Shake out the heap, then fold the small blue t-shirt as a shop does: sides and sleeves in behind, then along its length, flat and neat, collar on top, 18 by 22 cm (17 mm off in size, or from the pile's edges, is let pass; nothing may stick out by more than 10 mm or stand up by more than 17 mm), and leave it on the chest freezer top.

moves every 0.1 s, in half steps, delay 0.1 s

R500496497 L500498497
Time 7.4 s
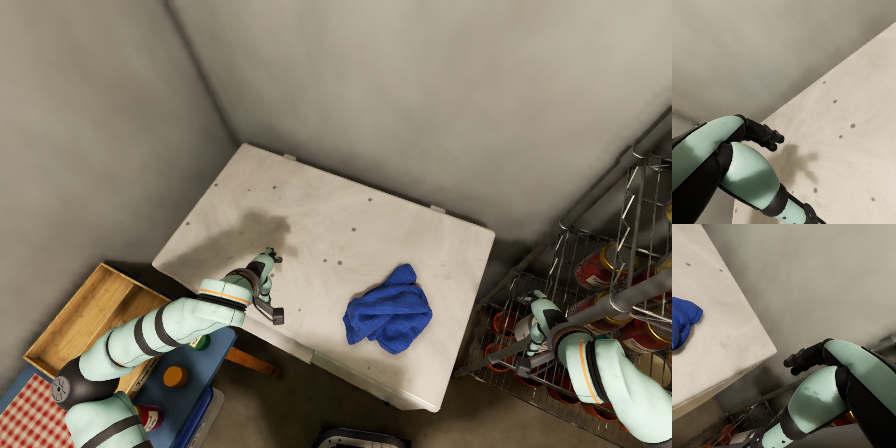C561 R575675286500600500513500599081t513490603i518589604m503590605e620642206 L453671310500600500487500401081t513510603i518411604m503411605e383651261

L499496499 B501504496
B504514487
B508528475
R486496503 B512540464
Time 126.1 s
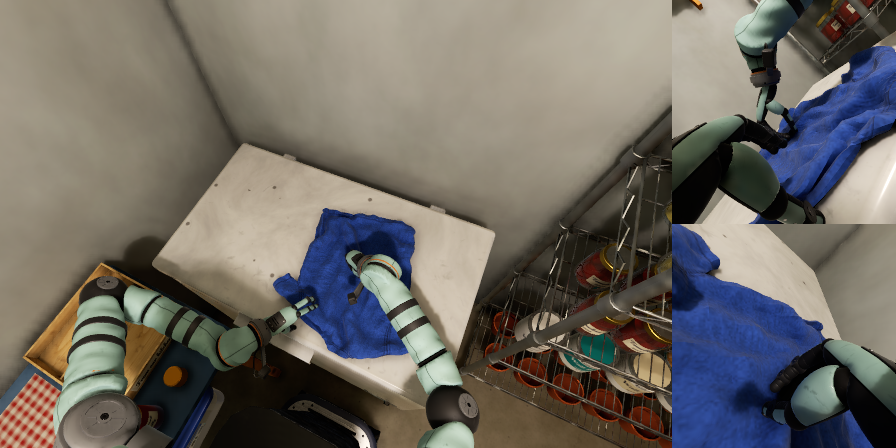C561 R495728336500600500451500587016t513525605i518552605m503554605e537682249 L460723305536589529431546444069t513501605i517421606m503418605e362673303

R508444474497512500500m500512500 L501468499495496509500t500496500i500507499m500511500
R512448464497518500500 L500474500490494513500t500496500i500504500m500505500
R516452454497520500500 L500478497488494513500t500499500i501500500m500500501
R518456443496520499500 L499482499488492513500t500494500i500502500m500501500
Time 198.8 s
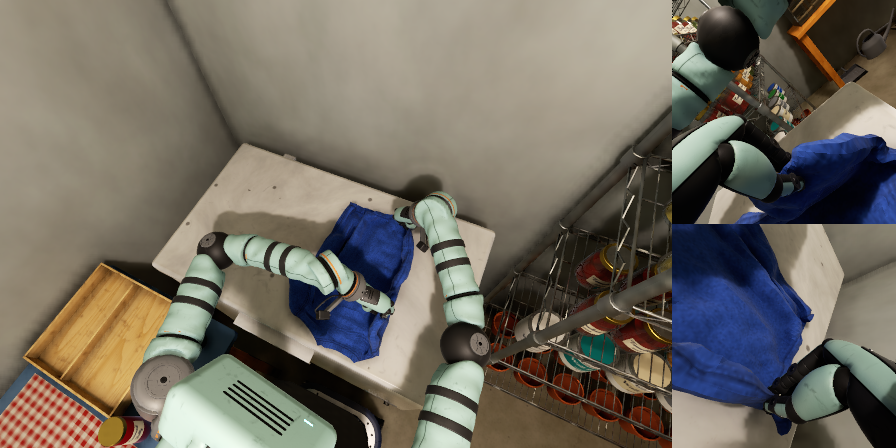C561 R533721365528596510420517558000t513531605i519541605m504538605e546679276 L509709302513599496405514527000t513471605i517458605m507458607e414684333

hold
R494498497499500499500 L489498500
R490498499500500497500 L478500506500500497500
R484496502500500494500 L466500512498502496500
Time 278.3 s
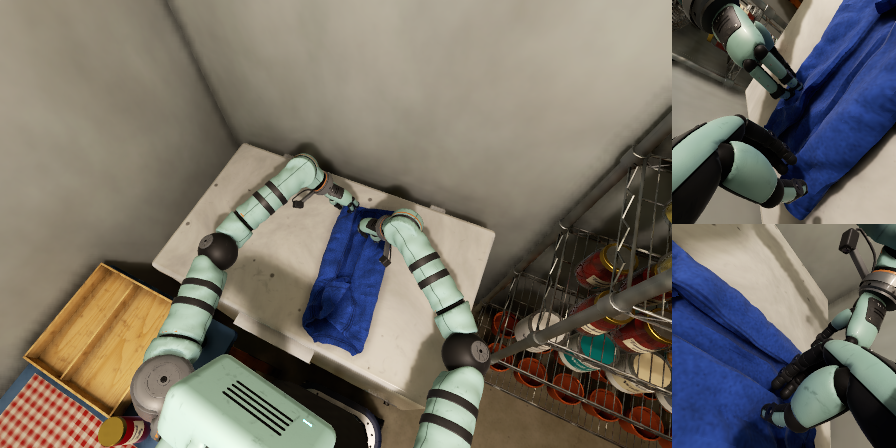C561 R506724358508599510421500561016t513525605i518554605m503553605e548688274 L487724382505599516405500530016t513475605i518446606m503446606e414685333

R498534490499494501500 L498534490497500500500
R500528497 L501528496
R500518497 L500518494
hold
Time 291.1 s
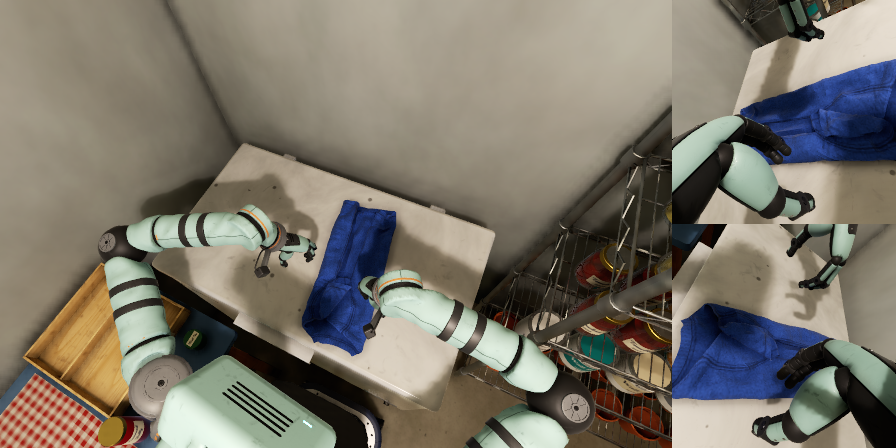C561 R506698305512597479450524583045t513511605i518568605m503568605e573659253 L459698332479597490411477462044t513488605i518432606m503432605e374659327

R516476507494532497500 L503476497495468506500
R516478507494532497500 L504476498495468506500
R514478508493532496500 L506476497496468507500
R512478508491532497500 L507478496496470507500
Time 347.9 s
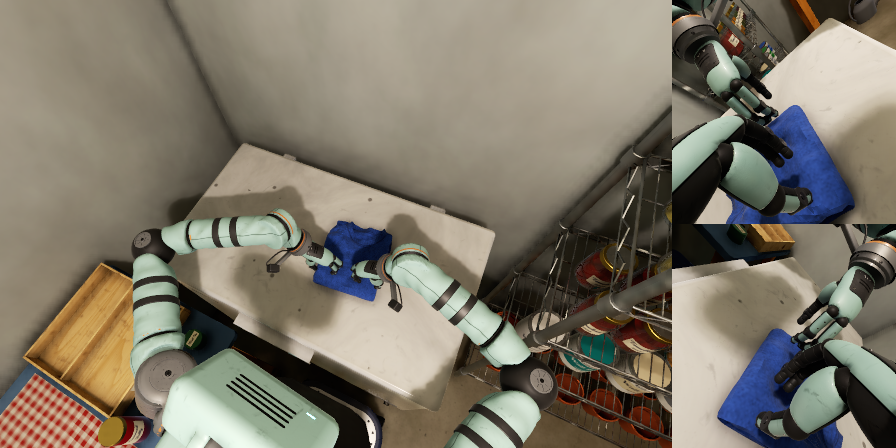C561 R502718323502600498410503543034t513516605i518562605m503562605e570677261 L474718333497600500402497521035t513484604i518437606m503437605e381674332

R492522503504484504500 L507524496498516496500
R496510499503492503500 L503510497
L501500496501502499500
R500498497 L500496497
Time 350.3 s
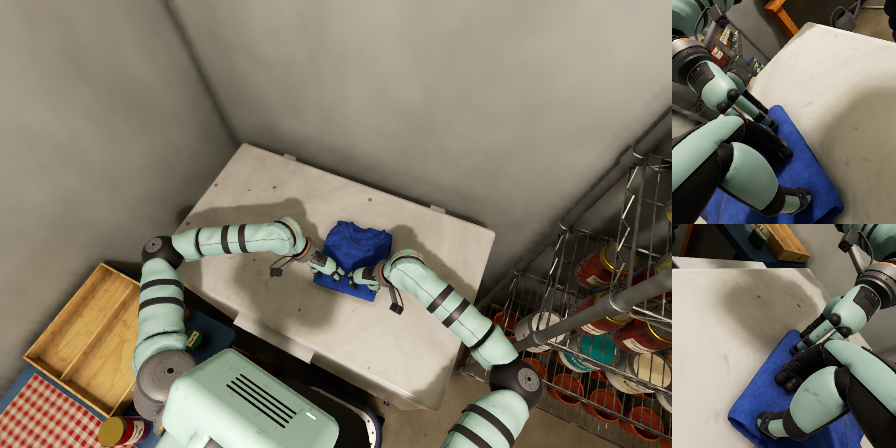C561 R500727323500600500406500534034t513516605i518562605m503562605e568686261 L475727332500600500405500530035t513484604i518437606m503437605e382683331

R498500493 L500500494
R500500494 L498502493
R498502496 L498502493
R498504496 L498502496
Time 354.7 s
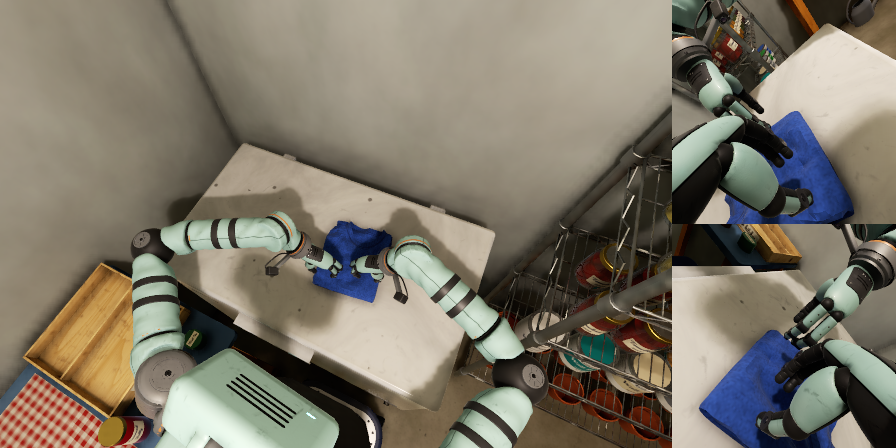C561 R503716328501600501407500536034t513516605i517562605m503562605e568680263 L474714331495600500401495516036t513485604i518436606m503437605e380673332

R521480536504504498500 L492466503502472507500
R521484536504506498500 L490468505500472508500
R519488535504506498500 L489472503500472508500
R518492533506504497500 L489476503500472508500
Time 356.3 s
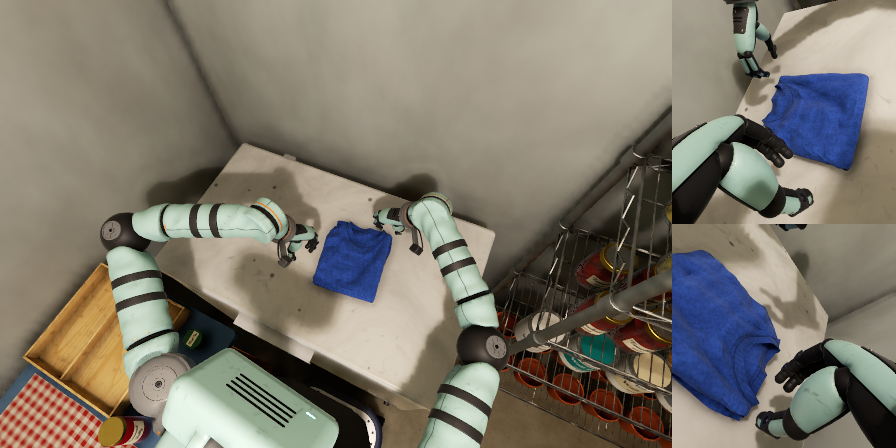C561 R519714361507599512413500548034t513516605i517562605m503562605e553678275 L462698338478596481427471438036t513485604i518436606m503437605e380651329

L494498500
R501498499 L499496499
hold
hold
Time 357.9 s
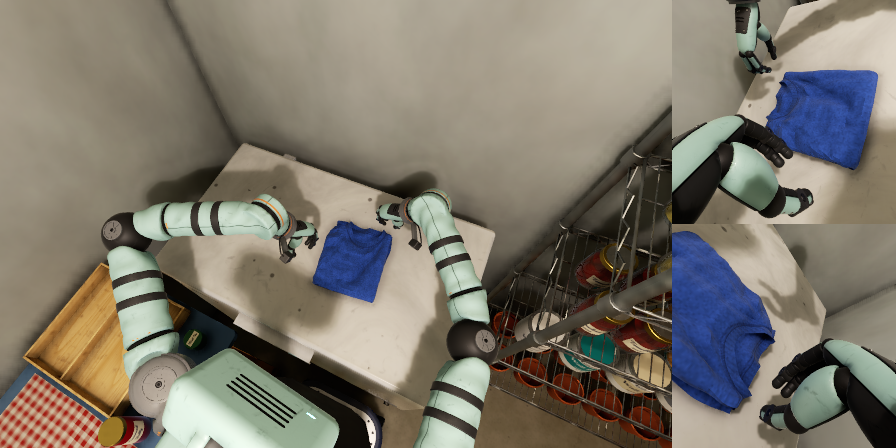C561 R519715365508599513414501550016t513525605i517553606m503553605e548677278 L463698340478596482426472440036t513485604i518436606m503437605e380652329

R495504514499504501500t500504500i500496500m500496500 L522510515504528493500
R496504513500504500500t500505498i500496499m500497499 L520512514505528491500
R496506510500506500500t501510497i500493498m500496499 L520512514505528491500
R496506507499506501500t500499500i500501500m501500500 L520512514505528491500
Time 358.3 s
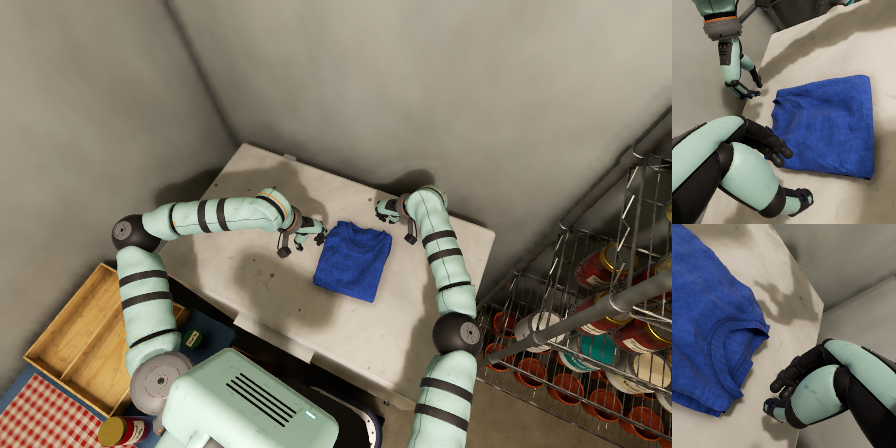C561 R518717369508599511416501554006t513531604i517549605m503550605e542677281 L467701345481598489413478457036t513485604i518436606m503437605e381657331

R497506506t500503500i500498500m500498500 L522512515504528490500
R497506503500504500500t500508497i500494498m500497499 L522514515503528491500
R497506500500506500500t499497501i500502501m500501501 L520516516504528493500
R500506497500506500500t500502500i500499500m500499500 L523516516503528491500
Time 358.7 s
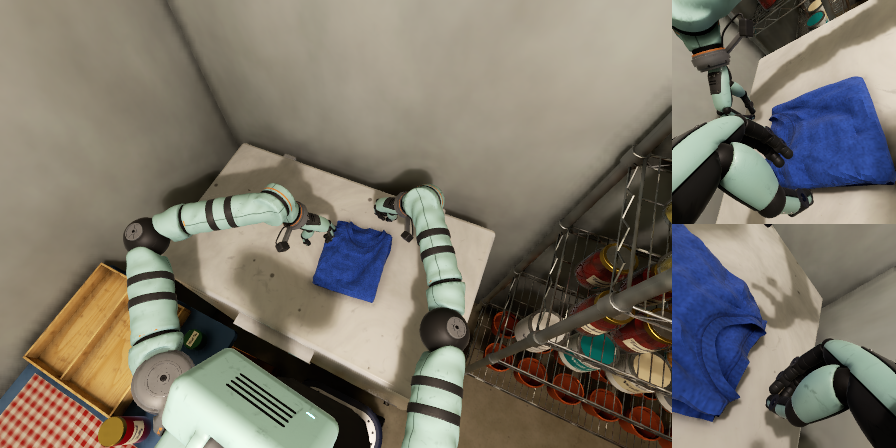C561 R517719371507599510418500557000t513536602i518545604m504548604e537676283 L472705349486599495404485476036t513485604i518436606m503437605e384663333

R501506496499506501500t500494502i500504501m500502501 L526516516503528491500
R500506494i500502501m500500501 L529516519501528490500
R500506494501504501500 L530518520500528492500
R501508493500504500500 L529522519500528492500
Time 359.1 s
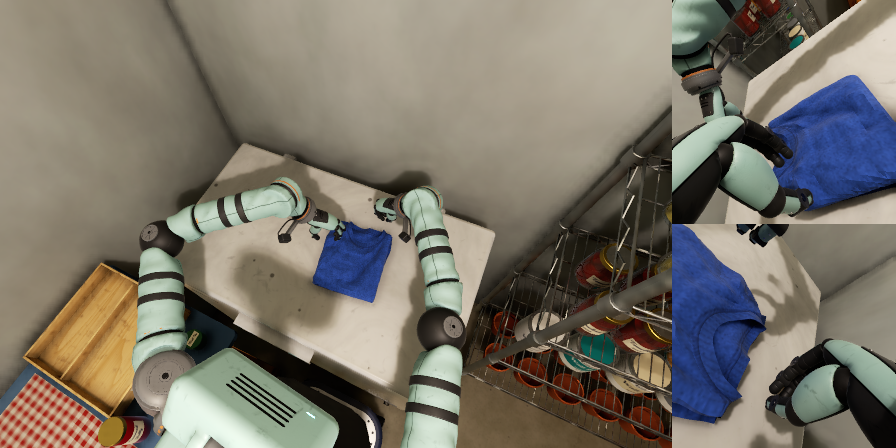C561 R517722372507599509420500560004t513532604i518548605m504549605e535677283 L477709354492600499400492498036t513485604i518436606m503437605e388670334

R501510493500504500500 L526524516501528493500
R500514494499506501500 L520528511501528493500
R500518494 L513534507500526492500
R498522490500502500500 L506534503500516494500
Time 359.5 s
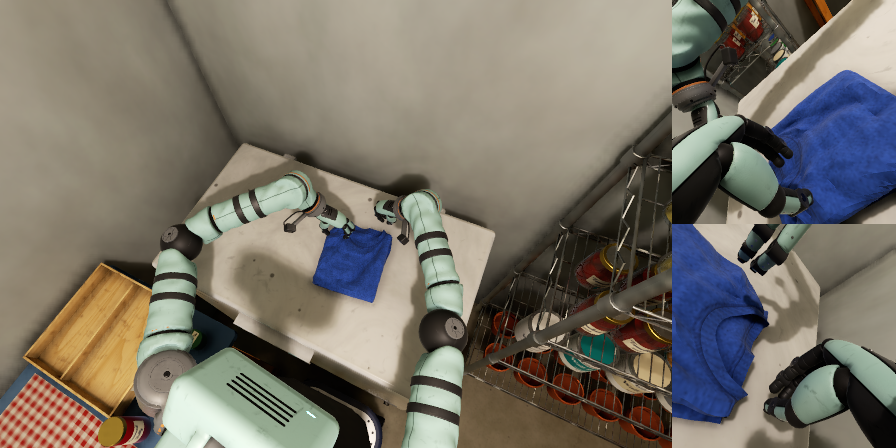C561 R518725372507599508422500563006t513530604i518549606m504548606e536679283 L483715358497600500402497519036t513485604i518436606m503437605e396678335

R498522490 L501530499501506499500
R500512492 L501518496
hold
hold
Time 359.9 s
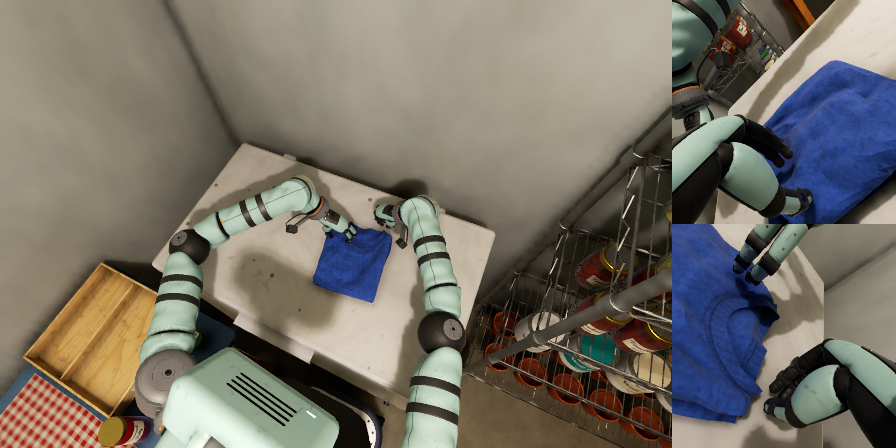C561 R517730372507599508423500564006t513530604i518549606m504548606e536682282 L484722359500600500404500527036t513485604i518436606m503437605e397683335

hold
hold
R500496492
hold
R500496492 L500496497
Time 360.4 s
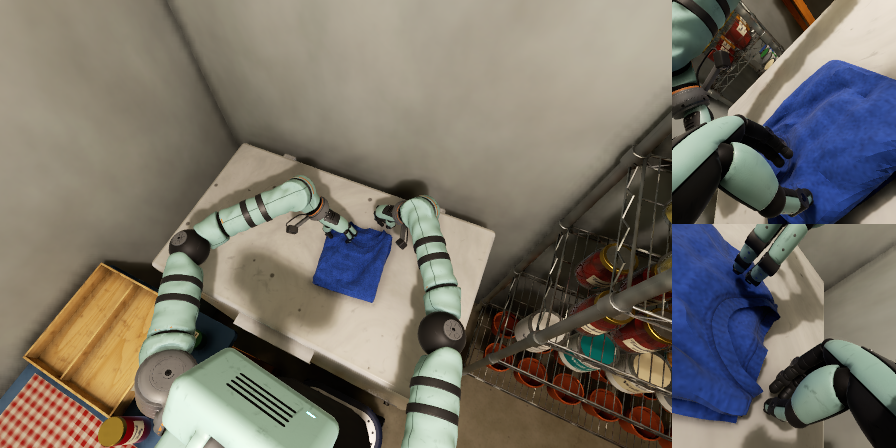C561 R517730371507599508423500564006t513530604i518549606m504548606e537682282 L484722359500600500404500527036t513485604i518436606m503437605e397683335

hold
hold
hold
R500494489 L500506497
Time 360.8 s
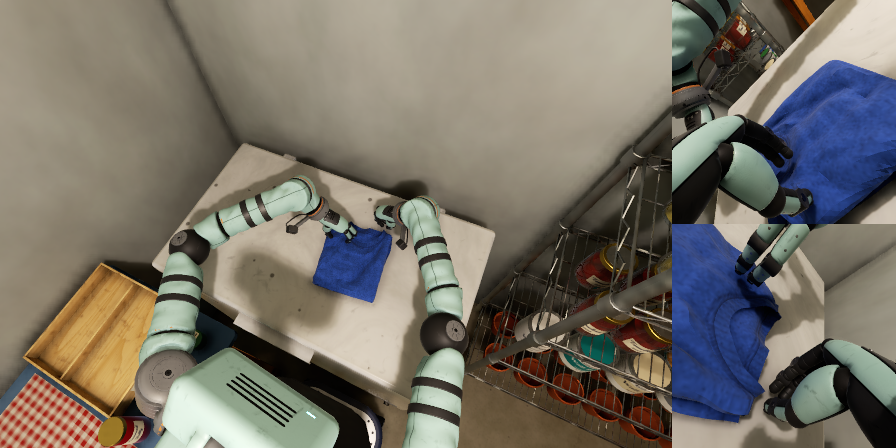C561 R517730371507599508423500564006t513530604i518549606m504548606e537682282 L484722359500600500404500527036t513485604i518436606m503437605e397683335

R500492486 L500514497
R500494486 L500516497
R498496484e514498494 L500516497
R498496484 L500514497
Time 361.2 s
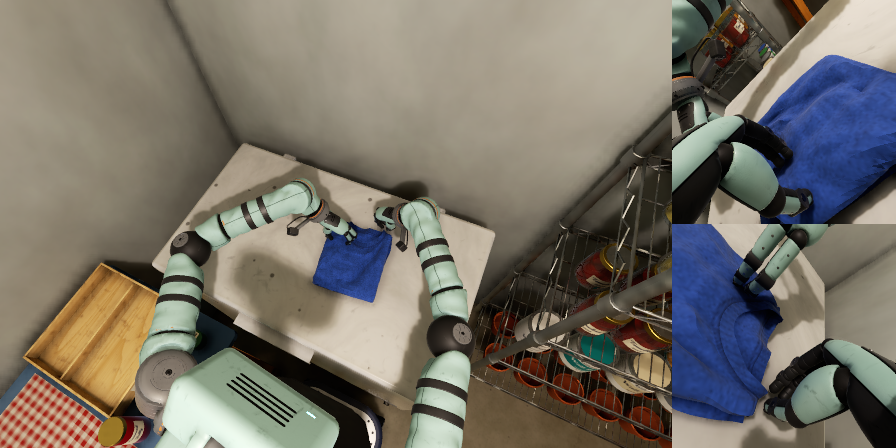C561 R517729369507599508423500564006t513530604i518549606m504548606e541683281 L484725359499600500404500527036t513485604i518436606m503437605e397685335

R498496487 L500512497
R498496490 L500510497
R497496489 L500508497
R498498490 L500506497
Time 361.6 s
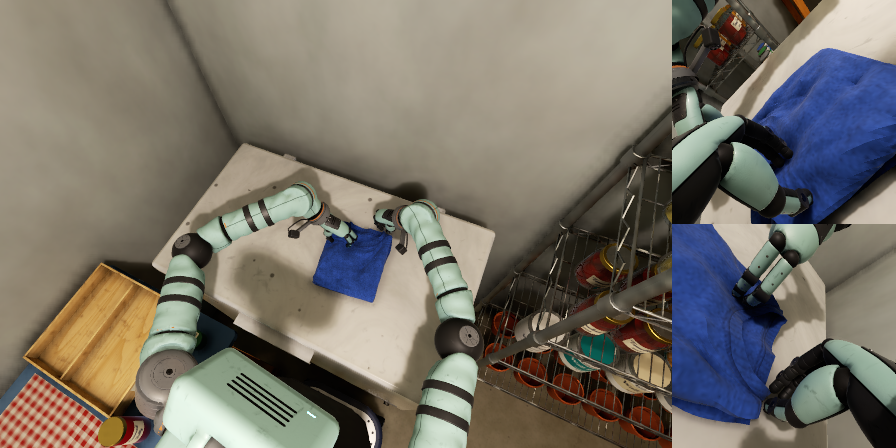C561 R517729368507599508423500564006t513530604i518549606m504548606e544682279 L484729359500600500404500527036t513485604i518437606m503437605e397687334

R498498490 L500504497
R498496490
R498496490 L500500497
Lt499500500i500500499
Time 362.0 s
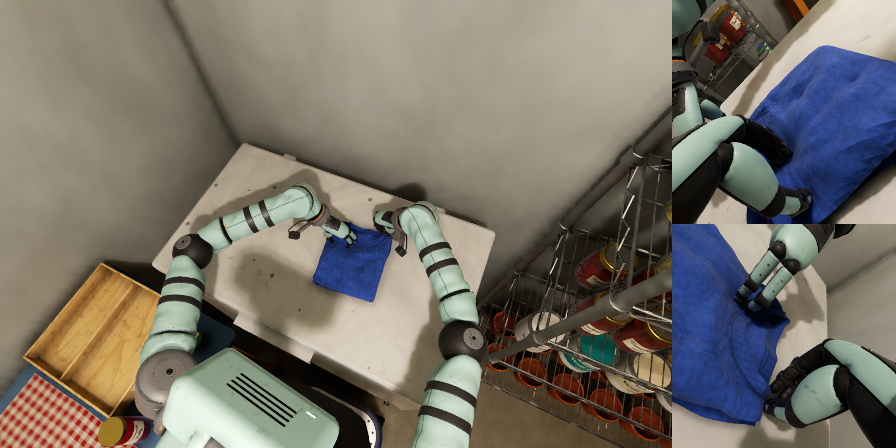C561 R516729366507599508423500564006t513530604i518549606m504548606e546683278 L484730359500600500404500527035t513485604i518437606m503437605e397687334

R500496494
Lm500500501
Lt500500501
Li500500501
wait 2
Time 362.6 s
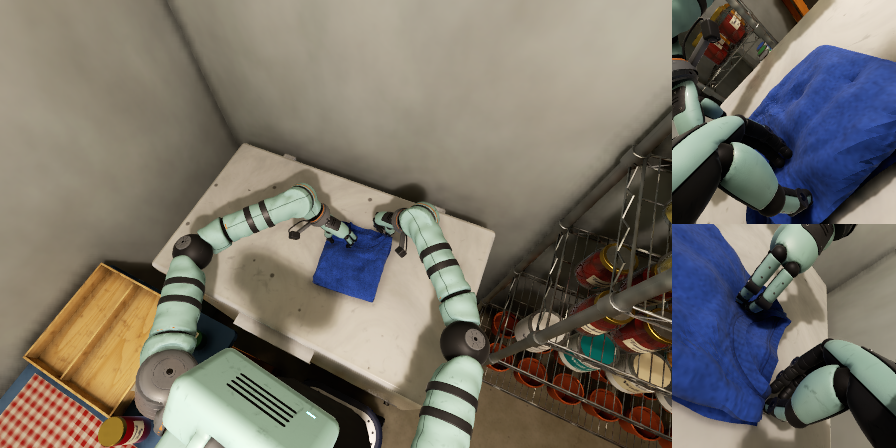C561 R516729366507599508423500564006t513530604i518549606m504548606e547683278 L484730359500600500404500527035t513485605i518437605m503437606e397687334

hold
Li501500500
Lt500500499
R500496497
Lm500499499
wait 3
R500498497
hold
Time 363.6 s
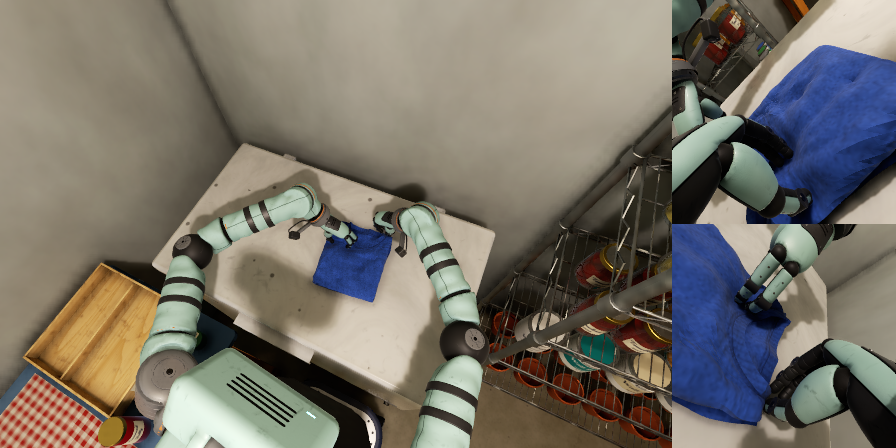C561 R516729366507599508423500564006t513530604i518549606m504548606e547683278 L484730359500600500404500527035t513484604i518437605m503436605e397687334

R499496499 Li499500500m500500501
R500496500 Lt500500501
R503496503 L500496497
R503494506 L501492499
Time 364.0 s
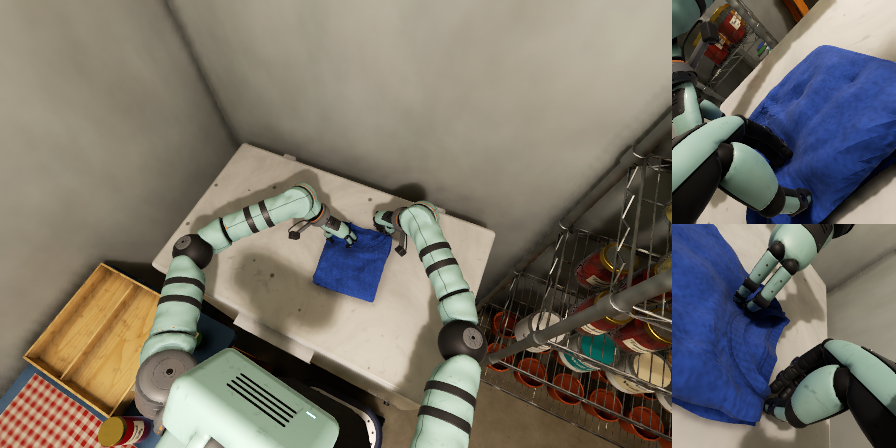C561 R516729367507599508423500564006t513530604i518549606m504548606e546683278 L484730359500600500404500527035t513484605i517437605m503436605e397687334

R503490508 L501488499
R503486508 L500482497
R503480506 L500476497
R503472503 L500470497e504482504
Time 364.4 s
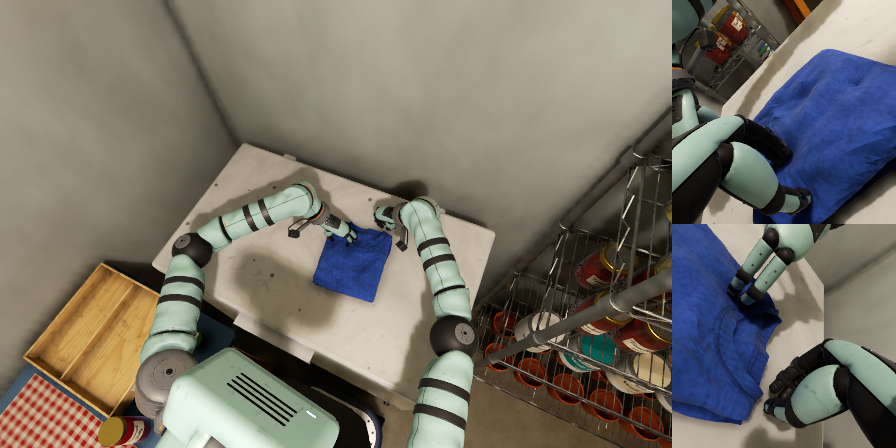C561 R517728370507599508423500564006t513530604i518549606m504548606e542682280 L484727359500600500404500527035t513484605i517437605m503436606e397686335

R501462499 L500462497e504478504
R500456492 L500456497e504478504
R497452486 L501454496
R497456483 L500456497
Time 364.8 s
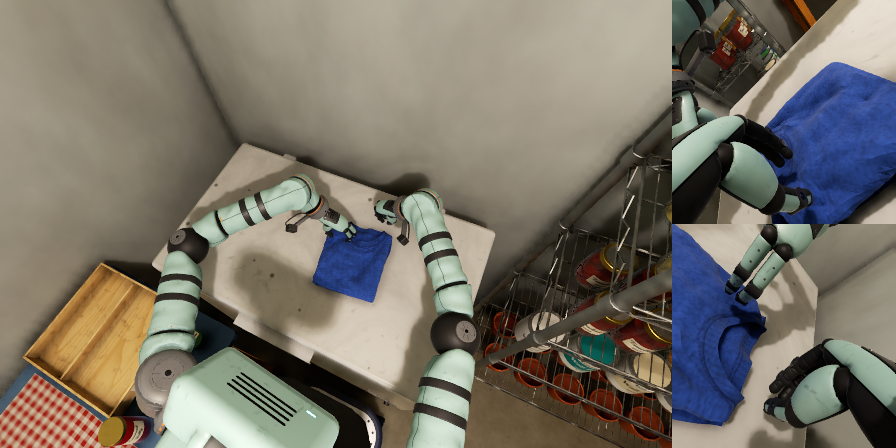C561 R517720370507599508423500564006t513530604i518549606m504548606e542678281 L484719359500600500404500527035t513484605i517437605m503436606e397681335

R497472486 L500470497
hold
hold
hold
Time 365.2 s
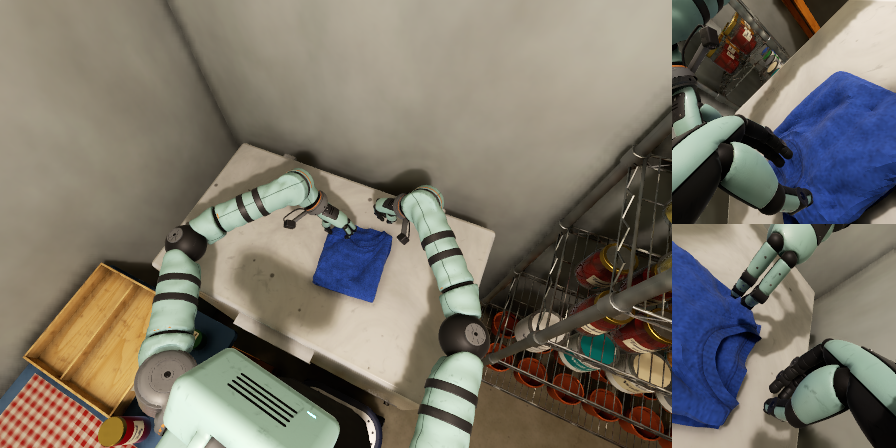C561 R517715368507599508423500564006t513530604i518549606m504548606e545675280 L484715359500600500404499527035t513484605i517437605m503436606e397678336

R501488487499504501500t500494501i500505500m500506500 L496490493500494500500t500505500i500495500m500496500
R501480476497508500500t500489501i500511500m500511500 L488482489500488503500t500510500i500490500m500490500
R499472466493512499500t500484500i500516500m500516500 L483472486500480506500t500513500i500488500m500488500
R500466459490516499500t500482500i500517500m500517500 L480468484500474508500
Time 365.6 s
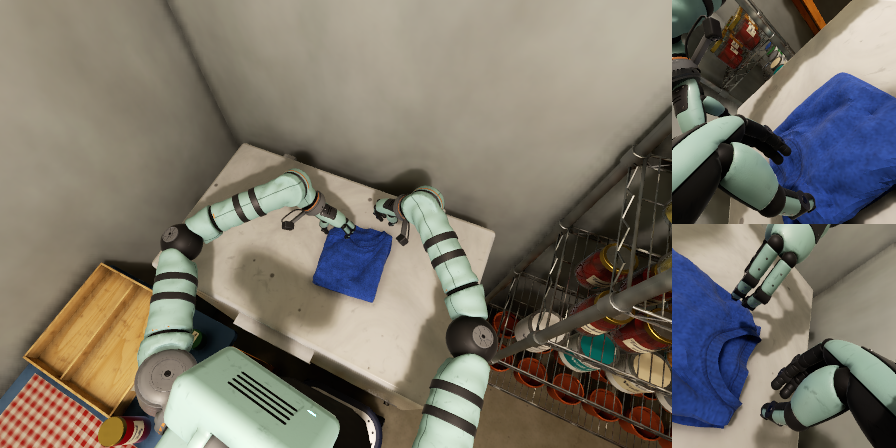C561 R517713365507600506426502567020t513523605i518556606m504556606e548675278 L482713358498600500402498520048t513491605i517430606m503430606e395677336

R500466456490518499500t500482500i500518500m500518500 L477468481500472508500
R501470455490518499500e530470476 L477468481500472508500
R500472453490518499500t500493499 L478472482500472508500
R499472455492518500500m500502499 L480474481500472508500
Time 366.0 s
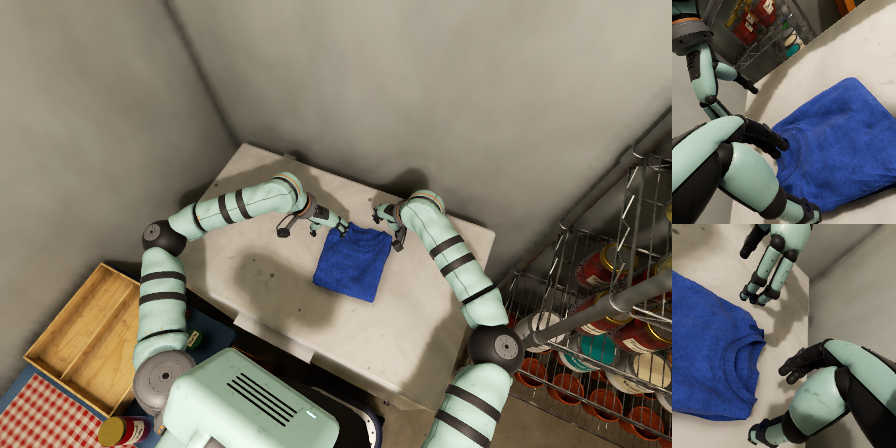C561 R517706356509600497436508576059t513504605i518575606m504575606e556669274 L477706354492600499400492499061t513498605i517424605m503424606e389670334

R499476455490518502500 L480478481500474508500
R500478453489518500500 L481478479499474507500
R500482453490518499500 L481480479499472507500
R500484453490518499500 L481484479497472509500
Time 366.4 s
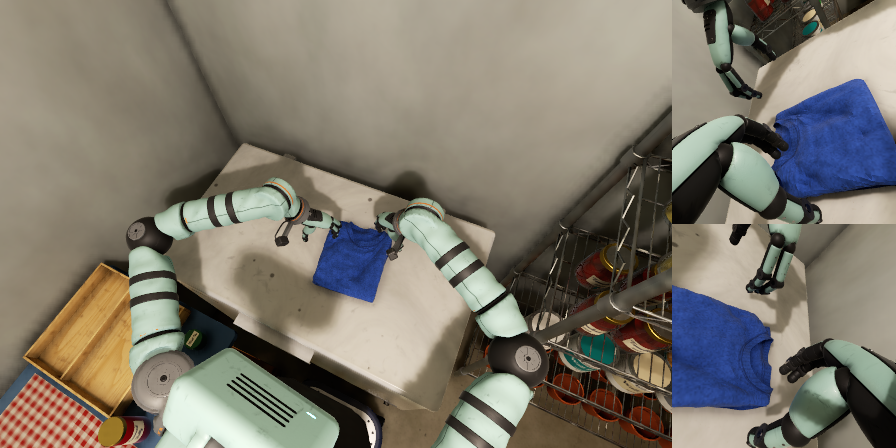C561 R517702346508599489447514584061t513503604i518576606m504576605e562662269 L472702350487599496403486478062t513498605i517424605m503424606e384663333

R499484452490518499500 L482486478497472509500
R499486452491518497500 L484486476497472509500
R499488452491518497500 L484488476496472507500
R500490453491518497500 L482488478496472507500
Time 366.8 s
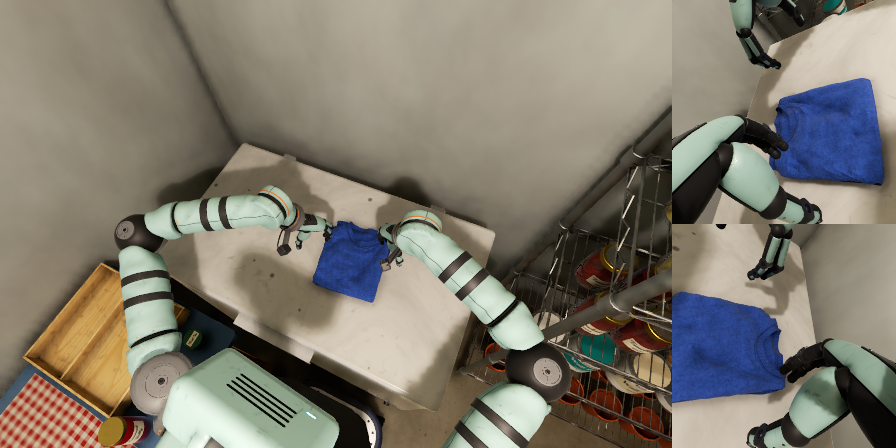C561 R517699336508598482460520589061t513502604i518576606m504576605e566656264 L468700345482598491412480458062t513498605i517424605m503424606e382657331

R499488452491518497500 L484488476495474509500
R498490449490518496500 L485490475495474509500
R498492449491518497500 L484492476496472507500
R499494452491518497500 L484494476496472507500
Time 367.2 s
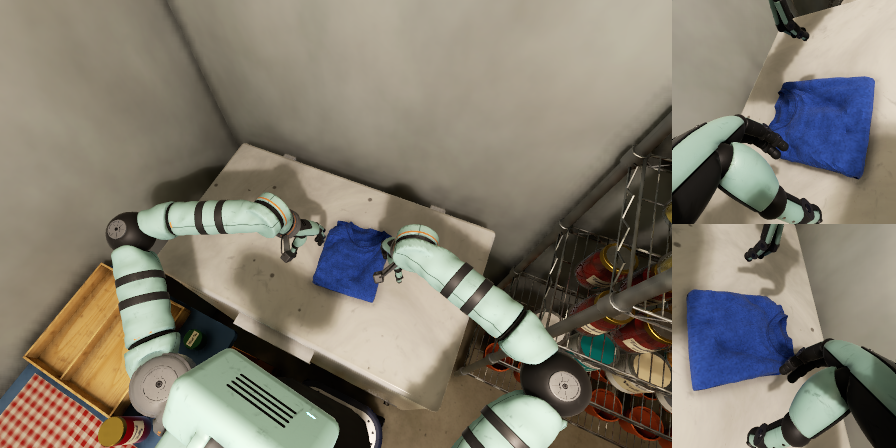C561 R517698325507596475473526593061t513502604i518576606m504576605e569651259 L465698340479596483424473441062t513498605i517424605m503424606e382652330

R499494460493514499500 L489494479497478506500
R501494470494510500500 L494496486499484504500
R499496483 L497496492
R500498494499502499500 L498496496
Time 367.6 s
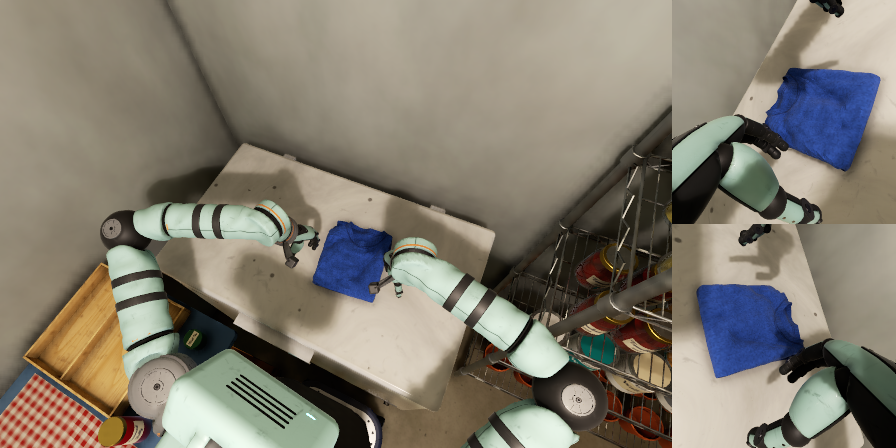C561 R517697317505595470483530594061t513502604i518576606m504576605e571647255 L463697336479595478434470431062t513498605i517424605m503424606e382649329

hold
hold
hold
hold
R501490493t500495500i500505499m500505500 L496492499t500507500i500492500m500492500
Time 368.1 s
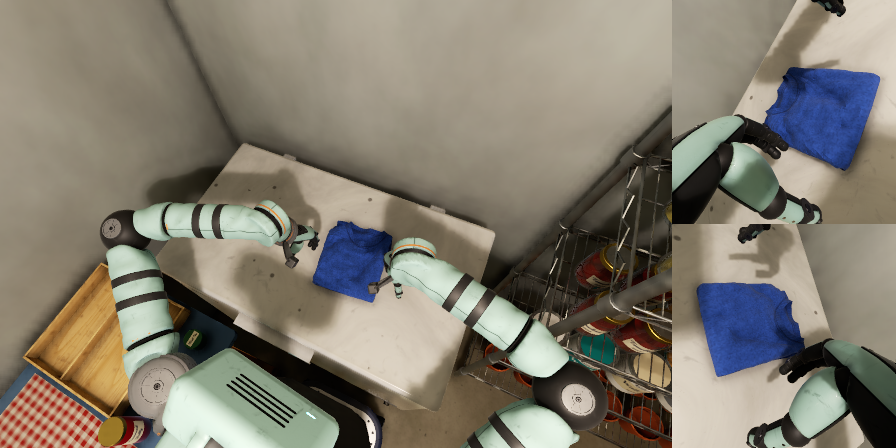C561 R517697317506595469483531594061t513502604i518576606m504576605e571646255 L463697336479595478434469431062t513498605i517424605m503424606e382649329

R502484486t500489499i500510499m500511500 L490484499t500512498i500488499m500487500
R505476477t500488499m500512500 L484476499i500489499
R506472473i500507499 L480472501
R508470471 L480470501
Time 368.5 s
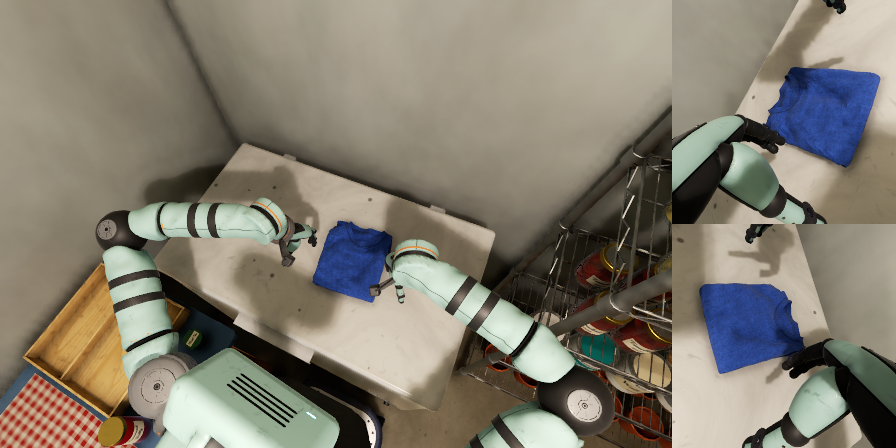C561 R518695315506595470483531594080t513493604i518585605m503586605e572644252 L461695337479595478434469431081t513508604i517412605m503413606e380647328

R509468470i500502500 L482468502
R509468473 L482468502499500501500
R509470473 L482470502
R506476476 L483474501500500500500
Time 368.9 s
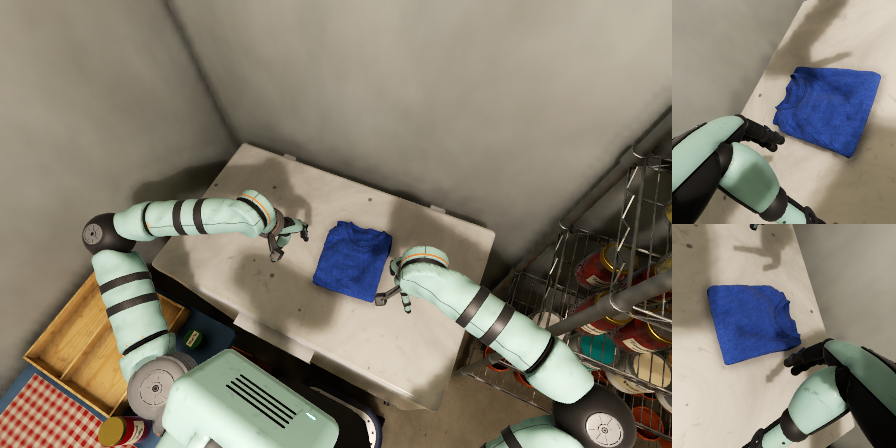C561 R520688309506595470483531594081t513489603i518589604m503589605e574641247 L456688337478595478434469431081t513510603i517413605m503411606e376645325

R502482483 L487482499
R503490491 L493490499
hold
hold
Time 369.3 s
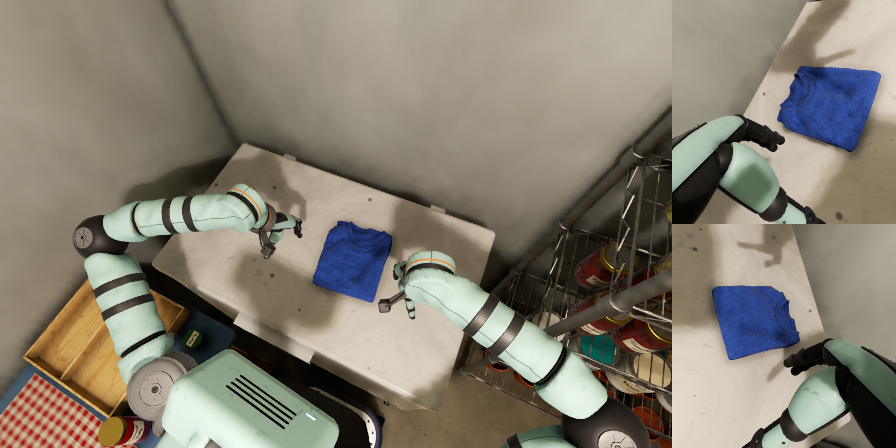C561 R521685305506595470483531594081t513489603i518589604m503589605e575639243 L454685338479595478434469431081t513510603i517413605m503411606e374644324

hold
R498496496
hold
hold
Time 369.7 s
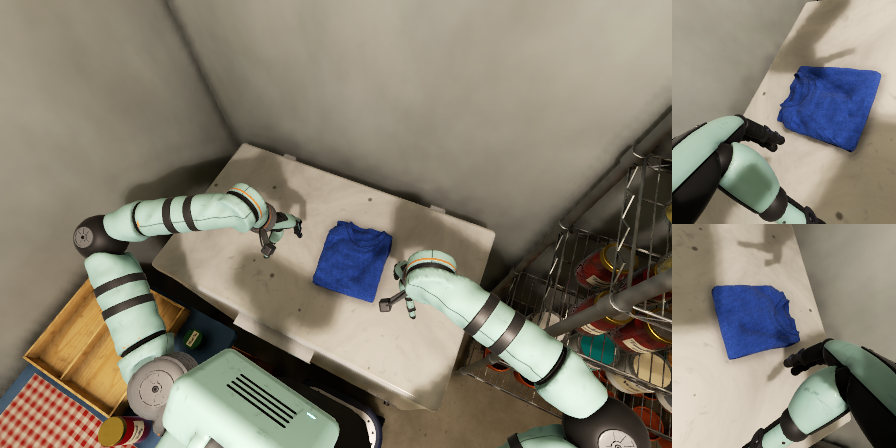C561 R521685305506595469483531594081t513489603i518589604m503589605e575639243 L454685338478595478434469431081t513510603i517413605m503411606e374644324

hold
hold
hold
hold
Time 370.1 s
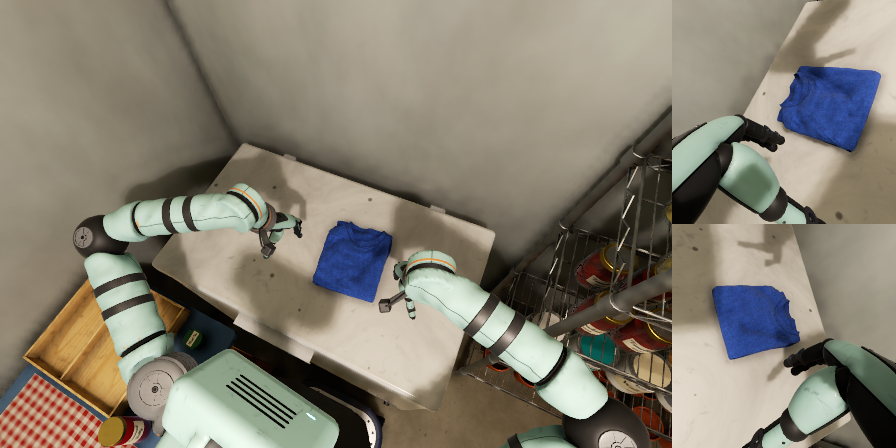C561 R521685305506595469483531594081t513489603i518589604m503589605e575639243 L454685338478595478434469431081t513510603i517413605m503411606e374644324

hold
hold
hold
hold
